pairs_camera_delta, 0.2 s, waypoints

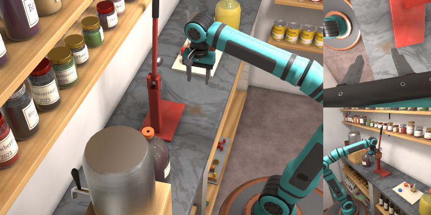R 136 -105 1587, 4 73 68, -95 -19 25, 58. Base. Camera 1284, -4 -72 -70

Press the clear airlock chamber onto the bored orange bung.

position x=+11 y=-44 z=+65 rotation rx=+0.5 ry=-1.5 rz=-2.0 | base forward=+0 left=+0 turn_left=+0.0
